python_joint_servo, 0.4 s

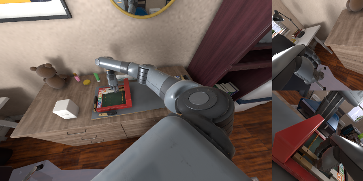R joints 61 30 -53 48 94 -109 -129, 578 -226 69, -2 3 -100, -91 41 3, 8, tips 17 36 123, 25 61 124, 6 60 124, -14 42 57. L joints -35 71 16 127 40 -58 56, 440 453 175, 1 -1 -100, -90 -43 -1, 23, tips 17 -27 124, 25 -67 125, 6 -67 125, -14 -68 121. Torso joints 700. Base. Head -38 52. Camera 110 -82 650, 49 -36 -79, -61 -79 -2
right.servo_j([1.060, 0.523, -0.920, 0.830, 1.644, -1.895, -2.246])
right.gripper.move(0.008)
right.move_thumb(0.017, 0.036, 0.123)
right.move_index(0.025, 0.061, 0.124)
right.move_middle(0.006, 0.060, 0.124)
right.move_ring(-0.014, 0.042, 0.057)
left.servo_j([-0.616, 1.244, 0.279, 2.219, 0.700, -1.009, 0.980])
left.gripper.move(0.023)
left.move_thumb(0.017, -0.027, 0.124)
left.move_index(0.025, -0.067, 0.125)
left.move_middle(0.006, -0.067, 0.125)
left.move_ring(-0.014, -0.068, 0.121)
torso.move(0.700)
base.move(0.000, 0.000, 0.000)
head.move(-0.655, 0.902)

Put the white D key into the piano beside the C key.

right.servo_j([1.060, 0.523, -0.920, 0.831, 1.645, -1.895, -2.244])
right.gripper.move(0.013)
right.move_thumb(0.017, 0.033, 0.123)
right.move_index(0.025, 0.063, 0.124)
right.move_middle(0.006, 0.062, 0.124)
right.move_ring(-0.013, 0.042, 0.057)
left.move_index(0.025, -0.066, 0.125)
left.move_ring(-0.015, -0.068, 0.121)
